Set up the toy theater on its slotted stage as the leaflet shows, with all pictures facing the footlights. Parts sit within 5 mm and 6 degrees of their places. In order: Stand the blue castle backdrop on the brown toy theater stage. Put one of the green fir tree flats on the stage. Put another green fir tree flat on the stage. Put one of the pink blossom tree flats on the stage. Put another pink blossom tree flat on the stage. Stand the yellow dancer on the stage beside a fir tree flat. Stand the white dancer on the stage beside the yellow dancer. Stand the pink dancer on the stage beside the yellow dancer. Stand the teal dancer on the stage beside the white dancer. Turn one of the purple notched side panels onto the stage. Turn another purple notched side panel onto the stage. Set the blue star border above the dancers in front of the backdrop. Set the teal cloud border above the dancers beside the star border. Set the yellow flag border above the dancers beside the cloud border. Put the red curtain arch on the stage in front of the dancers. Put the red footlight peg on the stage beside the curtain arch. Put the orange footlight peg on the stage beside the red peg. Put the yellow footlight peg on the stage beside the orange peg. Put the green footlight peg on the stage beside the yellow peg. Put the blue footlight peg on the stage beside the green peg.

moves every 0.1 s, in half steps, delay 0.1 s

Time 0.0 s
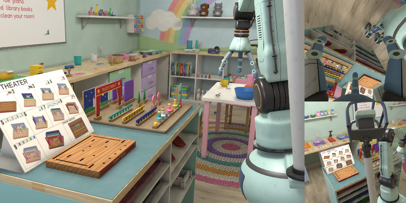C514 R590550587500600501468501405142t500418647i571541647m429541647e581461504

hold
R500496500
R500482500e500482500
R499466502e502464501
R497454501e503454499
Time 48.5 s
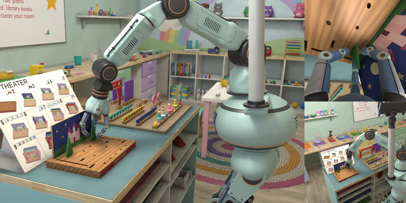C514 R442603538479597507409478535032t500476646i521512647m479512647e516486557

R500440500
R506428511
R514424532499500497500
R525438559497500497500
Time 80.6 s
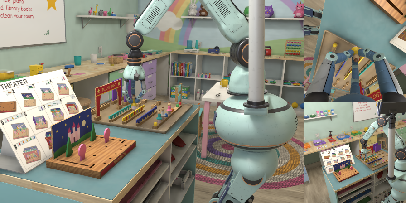C514 R477581577500600501406499535008t500488646i513508646m492505646e538455582

R443500410
R445500411
R443500410
R444500408
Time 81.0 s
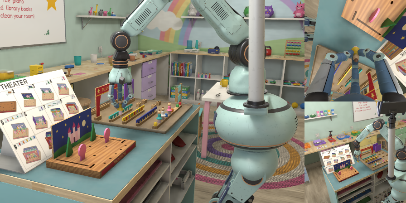C514 R465581557500600501406499535008t500488646i513508646m492505646e531462573

R445500411t501510496i488490493m510495495
R445500411
R444502408498498499500
R442506407
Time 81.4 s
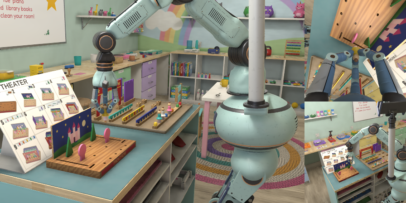C514 R452581537500600501406500535008t500488647i514507647m492505646e524472563

R444514412
R451526422
R459536434
R472546455
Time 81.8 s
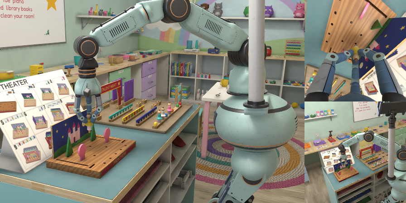C514 R441585518501600500406501535008t500488647i514507647m492505646e516489552

R483550475
R493542491
R499532497t501510495m509495495
R500518500
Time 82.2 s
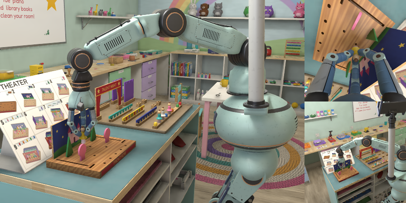C514 R438594513500600500406500535008t500488647i514507647m492505646e512502547

R500506500499500502500
hold
R500500500
hold
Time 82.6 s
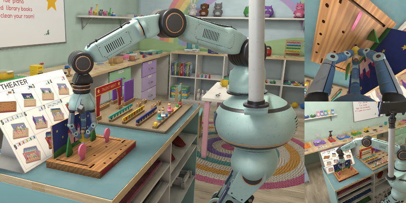C514 R438596513500600500406500535008t500488647i514507647m492505646e512502547

R499506502496500500500t501510495i487491492m508495495
R500512504493500501500t501510495
R500512504t501510495
R499510502t501510495
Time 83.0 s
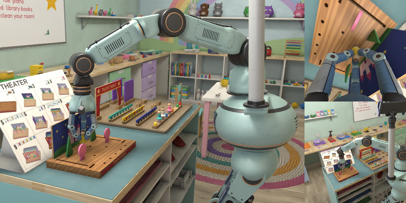C514 R438598514499600497406500535008t500488647i513507646m492505647e512502548

R500508500498500499500t501510494
R500508500t501510494
R500510500t501510495
R500512500t501510495
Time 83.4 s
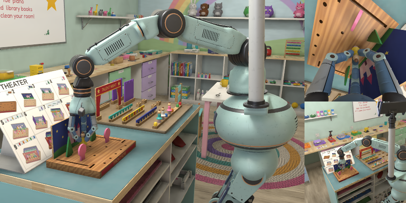C514 R438600514499600496406501535008t500488646i513508646m492505646e511502548

R500510500t501510495
R500506500t501510495
R500504500t501510495
Rt501510495
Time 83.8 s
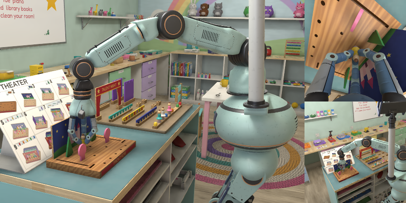C514 R438601514499600496406501535008t500488646i513507646m492505646e511504548

Rt501510495
Rt501510495
Rt501507497i490493495m506497497
R500500500t500502499i497498498m502499499
Rt500499500i501501500m499501500
Rt500497500i503501500m497502500
Rt500495500i504502500m496502500
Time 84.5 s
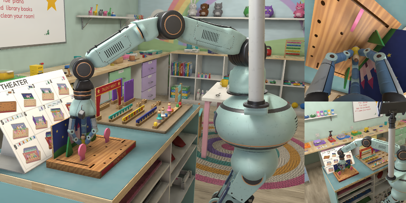C514 R438601514499600496406501535011t500486646i515509647m491505647e511504548

Rt500487500i511506500m487508500
Rt500490500i507505500m488507500
Ri504502500m491505500
hold
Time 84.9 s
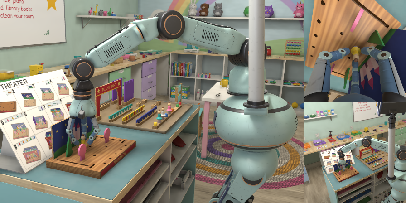C514 R438602514499600496406501535034t500475646i523513647m480512646e511504548

hold
R500496500
R500484500
R502466501
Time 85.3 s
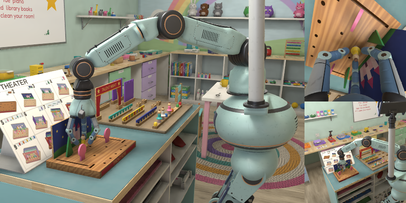C514 R438601514499600496406501535035t500474646i523513647m477513647e511503548

R504446502
R509432510
R527440538
R546454566503502499500
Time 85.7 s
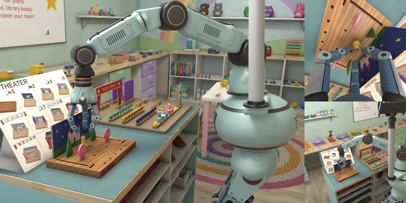C514 R440589515499600496406501534035t500474646i523513647m477513647e513496550

R559474580
R565490587
R566498590
R566500590503500499500
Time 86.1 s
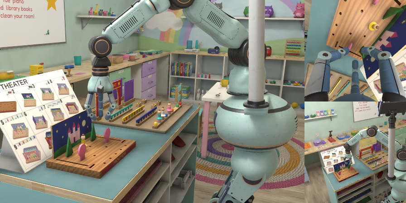C514 R453584533499600497406500535035t500474646i523513647m477513647e521476559

R566502590
R564502589
R565502587
R566502590503500497500
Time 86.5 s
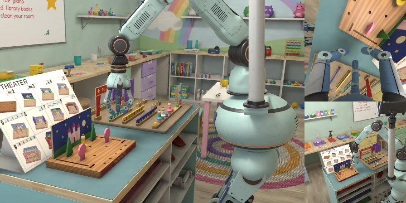C514 R467585553499600497406500535035t500474646i523513647m477513647e528464569

R564502589
R564502589503500499500
R565502587
R565500587503500499500
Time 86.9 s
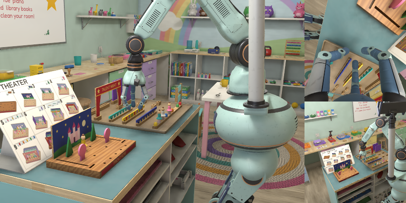C514 R481585573499600499406499535035t500474646i523513647m477513647e536457579

R566500590
R564502589503502499500
R563502586
R563500586503500499500
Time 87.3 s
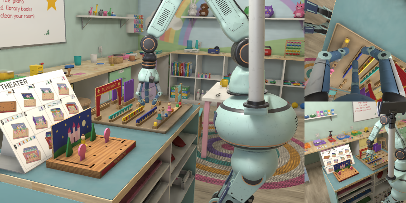C514 R495586592499600500407499536035t500474646i523513647m477513647e543451588

R560502583
R554506576503500499500
R543514560
R532520547
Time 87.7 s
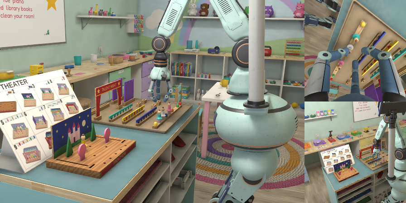C514 R508587610499600501407499536035t500474646i523513647m477513647e549449596

R518526528
R508528512
R501518503
hold
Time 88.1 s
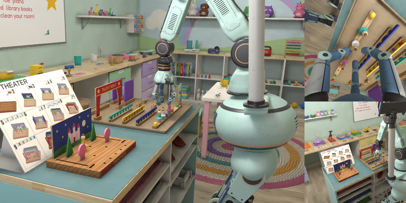C514 R511592615499600501407499536035t500474646i523513647m477513647e547451600

hold
hold
R500516500t500505500i496498500m504498500
R498534499
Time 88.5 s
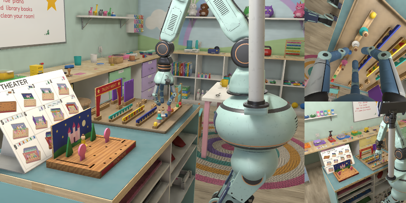C514 R511592615499600501407499536035t500475646i523513647m477513647e546451600

R498542499t500505500i496498500m504498500
R498538499t500505500i495498500m504497500
R501532498t500505500i496498500m504497500
R503524499t500505500i496498500m504497500
